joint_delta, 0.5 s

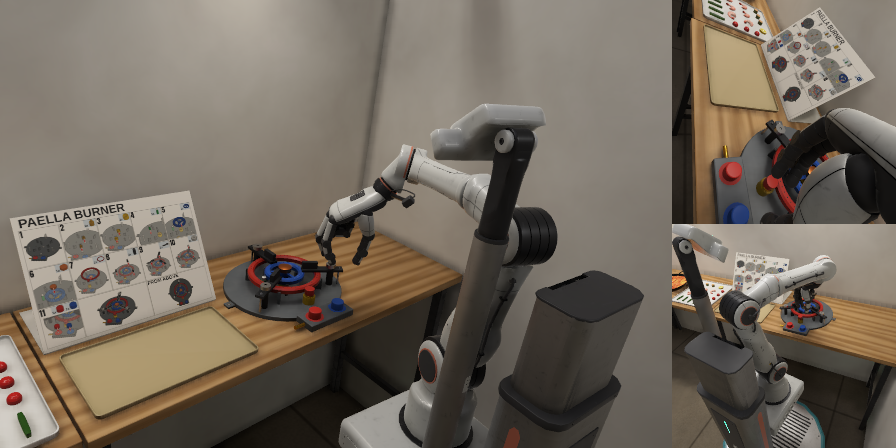R joints 16 -21 116 10 88 -106, 428 32 174, 1 -2 -100, 55 84 -1, 42, tips 21 35 177, 34 98 178, 9 98 178, -14 57 94, -30 55 85. Torso joints 301. Base. Camera -480 796 760, 72 -57 -39, -58 -81 12

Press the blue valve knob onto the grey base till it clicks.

done
